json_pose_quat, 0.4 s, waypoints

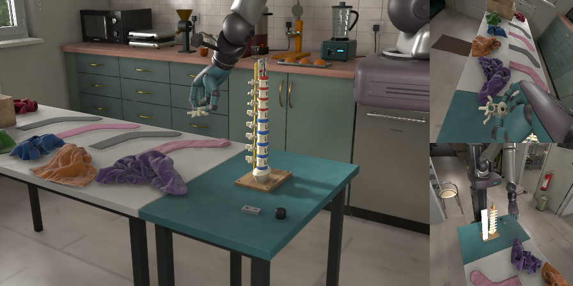R 537 78 239, -7 25 -96, 89 -43 -18, 14, tips 18 27 106, 18 66 108, 6 45 63, -10 42 56, -22 41 51. Base. Camera -64 1127 561, 45 -83 -32, -88 -47 -1
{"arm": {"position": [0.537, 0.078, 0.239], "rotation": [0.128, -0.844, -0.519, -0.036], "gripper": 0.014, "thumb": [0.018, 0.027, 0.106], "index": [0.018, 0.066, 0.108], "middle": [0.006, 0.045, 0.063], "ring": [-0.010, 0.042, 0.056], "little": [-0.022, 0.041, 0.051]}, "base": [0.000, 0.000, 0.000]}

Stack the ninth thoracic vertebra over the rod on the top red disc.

{"arm": {"position": [0.504, 0.022, 0.319], "rotation": [0.094, -0.950, -0.289, -0.074], "gripper": 0.000, "thumb": [0.018, 0.034, 0.103], "index": [0.019, 0.057, 0.104], "middle": [0.006, 0.044, 0.063], "little": [-0.021, 0.041, 0.052]}, "base": [-0.001, 0.000, 0.000]}
